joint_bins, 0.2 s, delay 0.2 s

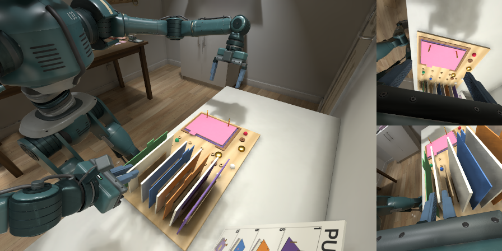R joints 68 70 -92 109 -45 41 -63, 410 -172 136, 9 83 -56, 93 -27 -24, 13. L joints 75 46 -65 62 97 -98 90, 545 317 192, -11 -36 -92, 96 -28 -1, 110. Torso joints 386. Base. Camera 664 -380 522, -30 72 -63, 93 37 -2

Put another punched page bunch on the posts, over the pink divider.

128 128 128 127 128 128 127 30 128 128 128 128 128 128 128 255 128 128 128 128
